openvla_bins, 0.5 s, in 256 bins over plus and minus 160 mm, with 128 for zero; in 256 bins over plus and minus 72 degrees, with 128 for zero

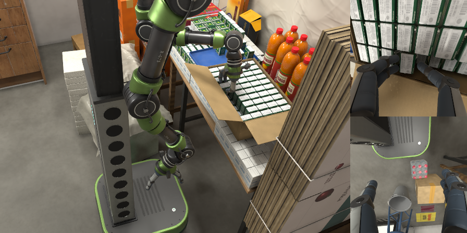R -45 288 1488, -5 69 73, 94 -20 26, 126, tips 0 -75 146, 12 74 147, -12 74 147. L 227 -141 1544, -13 45 88, 32 87 -39, 36, tips 0 26 145, 12 -27 147, -12 -27 146. Base. Camera 1976, 5 -69 -72

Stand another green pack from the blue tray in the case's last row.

128 128 128 128 128 128 255 128 128 128 128 128 128 128 128 128 131 68 142 131 151 150 97 128 130 128 128 126 128 128 126 128 128 128 128
